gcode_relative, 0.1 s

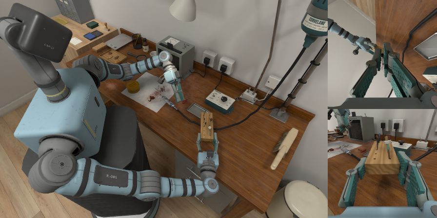R 525 27 92, 18 98 -7, 98 -19 0, 58. L 417 234 150, 23 -80 -55, 48 59 -65, 4. Camera 335 -406 846, 0 64 -77, 100 -6 -5

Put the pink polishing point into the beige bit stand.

T1 G91 G1 X0.0 Y0.0 Z0.0 A0.0 B0.0 C0.0 S47.9
T2 G91 G1 X4.0 Y-12.3 Z4.4 A-3.4 B4.9 C3.0 S3.2
